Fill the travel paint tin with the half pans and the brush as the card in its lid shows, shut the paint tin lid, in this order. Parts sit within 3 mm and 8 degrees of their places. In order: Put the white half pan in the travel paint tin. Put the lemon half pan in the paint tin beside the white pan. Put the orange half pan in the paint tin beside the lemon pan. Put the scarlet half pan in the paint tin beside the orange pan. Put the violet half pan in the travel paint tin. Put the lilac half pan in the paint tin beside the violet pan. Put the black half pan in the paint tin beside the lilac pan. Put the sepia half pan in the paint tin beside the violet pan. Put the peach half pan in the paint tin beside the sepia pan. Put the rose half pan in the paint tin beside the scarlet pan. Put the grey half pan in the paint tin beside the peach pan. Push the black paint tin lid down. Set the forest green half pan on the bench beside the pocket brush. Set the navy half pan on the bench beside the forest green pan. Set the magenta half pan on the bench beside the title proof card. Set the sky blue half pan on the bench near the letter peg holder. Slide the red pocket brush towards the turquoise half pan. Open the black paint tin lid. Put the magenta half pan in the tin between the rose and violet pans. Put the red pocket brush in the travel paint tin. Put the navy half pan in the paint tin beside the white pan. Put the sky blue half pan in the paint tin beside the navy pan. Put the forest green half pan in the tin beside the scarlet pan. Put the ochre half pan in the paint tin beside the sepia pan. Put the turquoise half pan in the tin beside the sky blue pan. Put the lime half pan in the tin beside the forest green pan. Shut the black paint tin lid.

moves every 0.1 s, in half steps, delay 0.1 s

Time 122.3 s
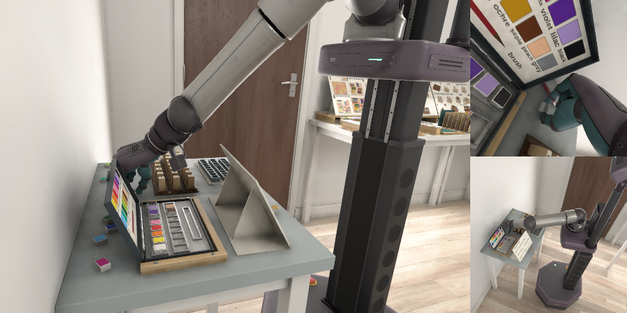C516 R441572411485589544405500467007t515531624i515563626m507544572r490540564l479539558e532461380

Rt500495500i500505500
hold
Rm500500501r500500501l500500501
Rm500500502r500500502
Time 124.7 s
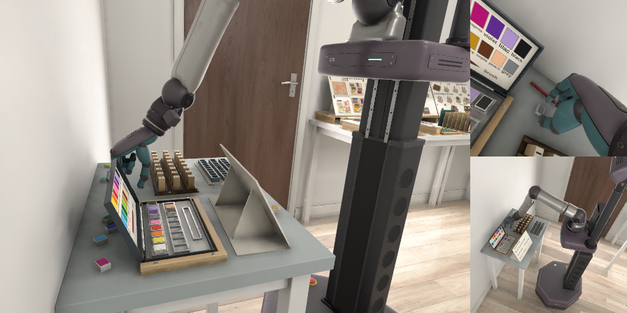C516 R441568412500600500405500468015t515526624i515568626m507544574r490540566l479539560e502436423

hold
R503498499
hold
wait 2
R502508501499496502500
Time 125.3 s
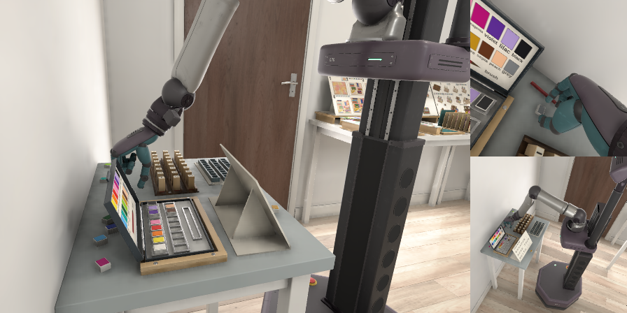C516 R441568411500600500405500468015t515526624i515568626m507544574r490540566l479539560e502436423

R503518499499492502500
R503524499500492500500
R502522501
R502514501
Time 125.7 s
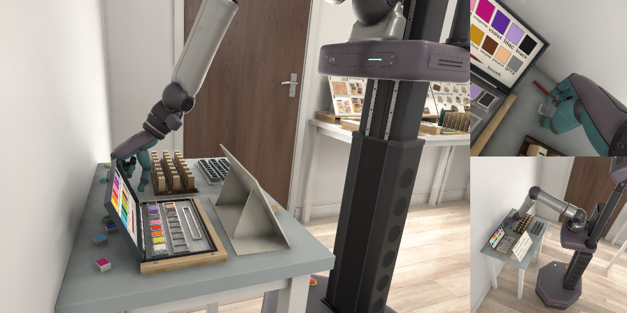C516 R441571411500600500407500464015t515526624i515568626m507544574r490540566l479539560e501439424

hold
R502502501
Rt500505500i500493500
hold
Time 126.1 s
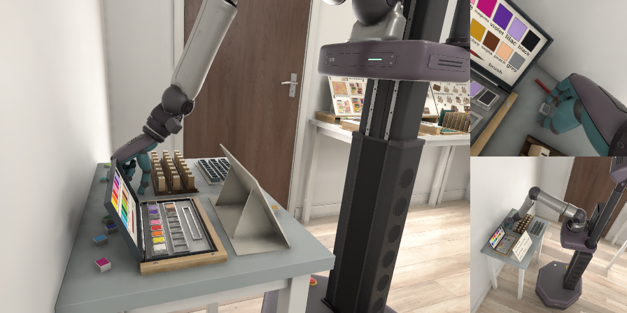C516 R441572411500600500407500464014t515527624i515567626m507544574r490540566l479539560e501440425

Rt500505500i500493500
R502500501t500504500i501493499
Rt501501500i501496499
Rt501502499m500500499r500500499l500500499
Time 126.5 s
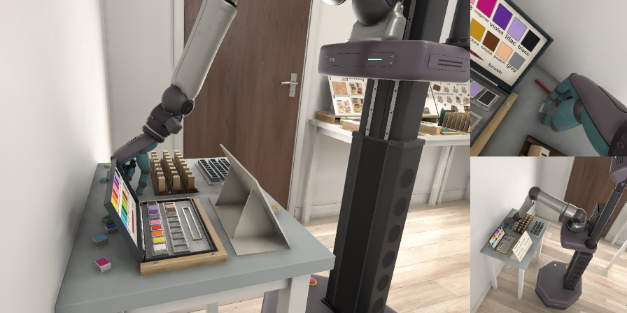C516 R441572411500600500407500464007t515530625i515561626m507544574r490540566l479539560e501440425

Rm500500498r500500498l500500498
Rt500502499
hold
hold
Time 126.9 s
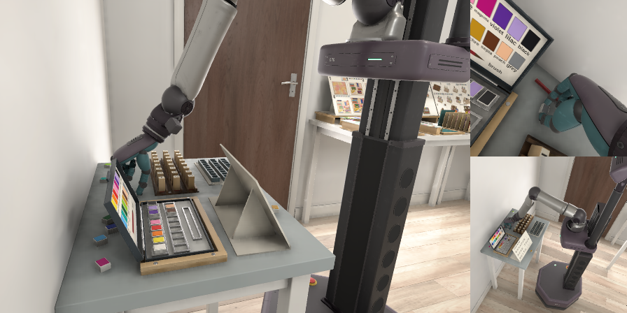C516 R441572411500600500407500464008t515529624i516561626m507544572r490540564l478539558e501440424

R502488501
R507476499
R535458483495502502500
R571448463490502502500
R602452444485504504500
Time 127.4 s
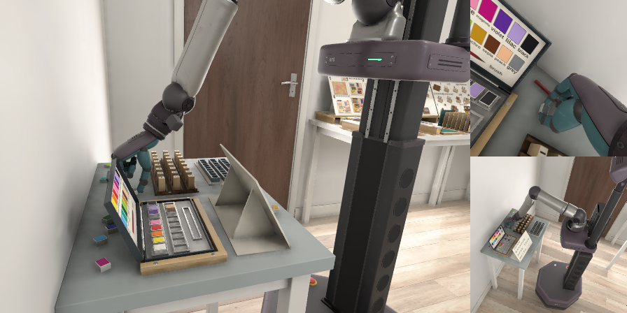C516 R443568410500600499407500464008t515529624i516561626m507544572r490540564l478539558e503435422

R617466432482504505500
R612494432482506505500
R597518436485506504500
R565524456490504502500
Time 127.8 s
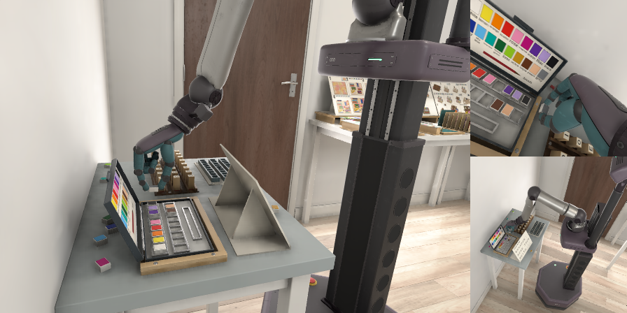C516 R460564399497599490406494467008t515529624i516561626m507544572r490540564l478539558e510431410

R535518477
hold
R507502499
hold
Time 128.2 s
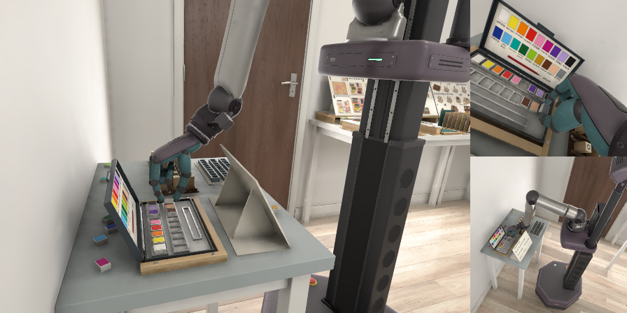C516 R466567395497599487405493469008t515529624i516561626m507544572r490540564l478539558e511433406

hold
R500504500498502499500
R499508502
R500508504503504499500
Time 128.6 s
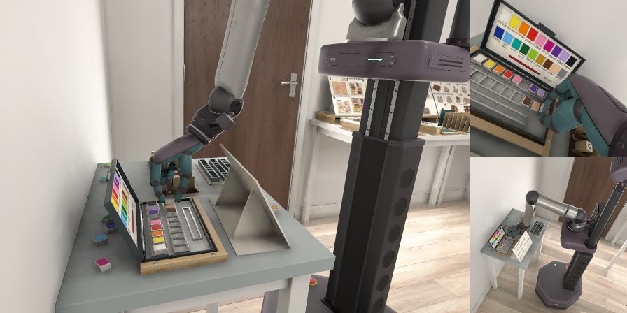C516 R467567394497599487405493469008t515529624i516561626m507544572r490540564l478539558e511433406

R502506505507502499500m500500499
R502502501517502497500t500501500i500499500
R501502498523500493500t500499500i500501500m500500501
R500500496523500493500t500496500i500503500m500500501
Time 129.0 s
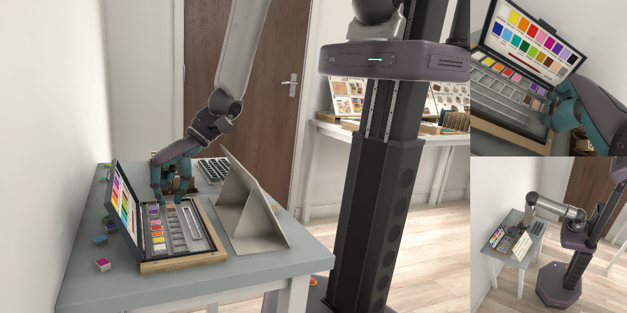C516 R467569395498600492405495470008t515529624i516561626m507544571r490540564l478539558e514433402

R502498496i500503500
hold
R504496502t500501500i499504500
R503496504i499504500
